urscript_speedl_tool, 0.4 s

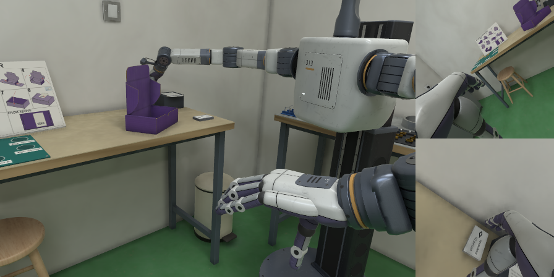R -285 279 1574, -4 100 0, -64 -2 77, 96, tips 15 -12 123, 21 105 125, 4 106 126, -13 107 122, -28 104 102. L 86 256 377, -36 89 27, 73 45 -52, 96, tips 15 12 123, 21 -104 125, 4 -107 126, -13 -107 122, -27 -101 104. Camera 1186, 1 31 95, 100 -3 0

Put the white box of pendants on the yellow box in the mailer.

speedl(in_tool([0.001, 0.063, 0.103, 0.00, 0.00, 0.02]), a=5) # right
rq_move(0) # right
set_thumb([0.000, 0.000, 0.000]) # right
set_index([0.000, 0.000, 0.000]) # right
set_middle([0.000, 0.000, 0.000]) # right
set_ring([0.000, 0.000, 0.000]) # right
set_little([0.000, 0.000, 0.000]) # right
speedl(in_tool([0.000, 0.000, 0.000, 0.00, 0.00, 0.00]), a=5) # left
rq_move(0) # left
set_thumb([0.000, 0.000, 0.000]) # left
set_index([0.000, 0.000, 0.000]) # left
set_middle([0.000, 0.000, 0.000]) # left
set_ring([0.000, 0.000, 0.000]) # left
set_little([0.000, 0.000, 0.000]) # left
